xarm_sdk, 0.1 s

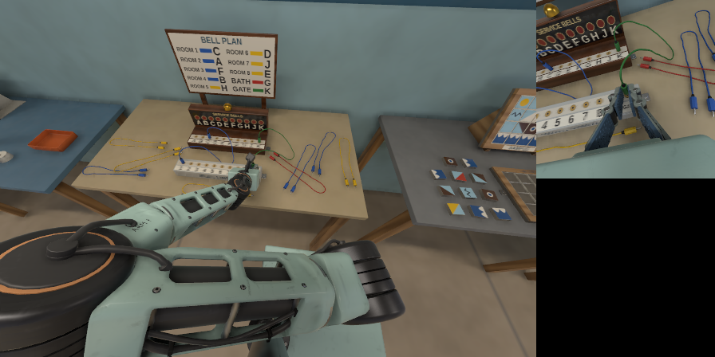R 424 264 87, 78 0 -62, 1 -100 1, 13. Base. Camera -10 144 687, 54 7 -84, 13 -99 0
arm.set_servo_cartesian([423.8, 264.3, 86.9, 178.9, -51.5, 1.2])
arm.set_gripper_position(78)
base.move(0.0, 0.0, 0.0)

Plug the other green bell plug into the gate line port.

arm.set_servo_cartesian([425.1, 264.4, 82.8, 179.0, -51.5, 1.2])
arm.set_gripper_position(0)
base.move(0.0, 0.2, 0.0)
